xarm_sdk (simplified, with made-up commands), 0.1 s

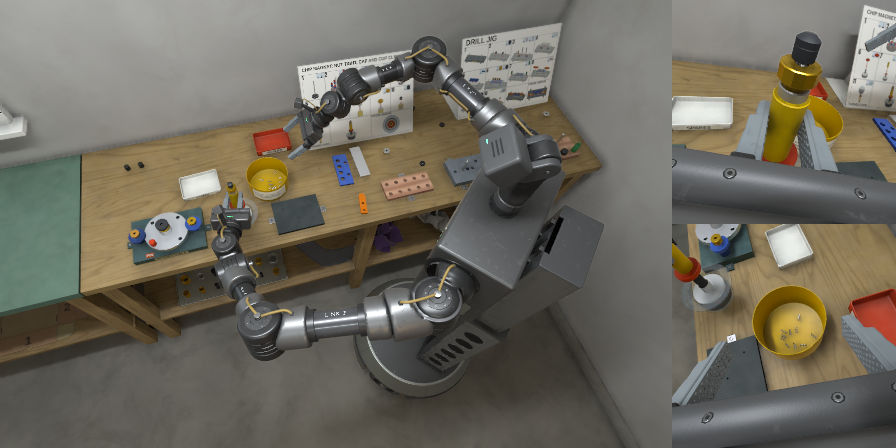R 708 -55 229, 52 50 -69, 70 -72 0, 108. L 736 202 201, 59 -78 -21, -80 -60 -1, 28. Base. Camera 147 602 1244, 23 -42 -88, -84 -55 4
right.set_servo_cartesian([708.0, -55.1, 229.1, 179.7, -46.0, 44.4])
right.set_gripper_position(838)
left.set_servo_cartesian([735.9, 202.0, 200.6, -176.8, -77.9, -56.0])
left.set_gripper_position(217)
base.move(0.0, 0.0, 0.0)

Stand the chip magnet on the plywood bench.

right.set_servo_cartesian([706.9, -55.3, 229.9, 179.6, -46.1, 44.5])
left.set_servo_cartesian([734.4, 204.9, 189.4, -176.6, -78.1, -56.2])
left.set_gripper_position(0)
